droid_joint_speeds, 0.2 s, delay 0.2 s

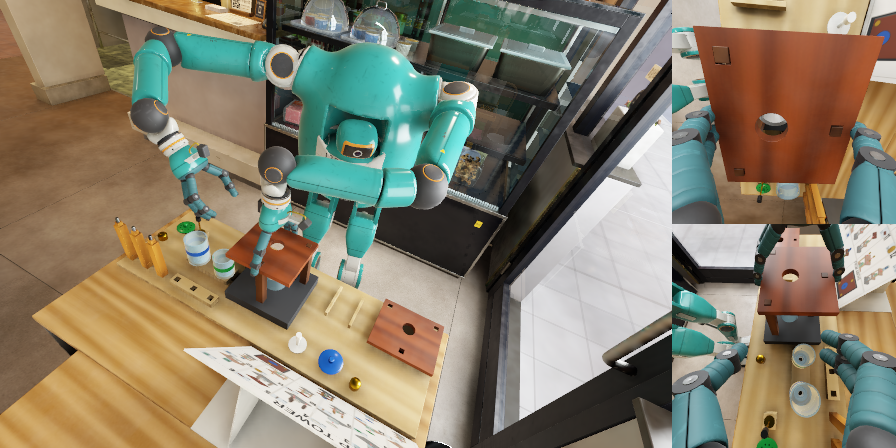R joints 37 91 -34 113 126 -55 24, 394 -256 240, 7 68 -73, 99 -10 1, 81, tips 0 -50 146, 12 48 147, -12 48 147. L joints 90 14 -67 77 -104 93 69, 441 -95 185, 0 0 -100, 98 -18 0, 126, tips 0 80 142, 12 -77 144, -12 -77 144. Torso joints 468. Base. Camera 923 95 751, -74 -9 -67, -25 96 15

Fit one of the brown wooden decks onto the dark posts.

[0.00, 0.00, 0.00, 0.00, 0.00, 0.00, 0.00, 0.35, 0.000, 0.000, 0.000, 0.000, 0.000, 0.000, 0.000, 0.000, 0.000, -0.03, -0.01, -0.03, -0.01, -0.02, -0.03, -0.01, 0.01, 0.000, 0.000, 0.000, 0.000, 0.000, 0.000, 0.000, 0.000, 0.000, 0.000, 0.000, 0.000, 0.00]
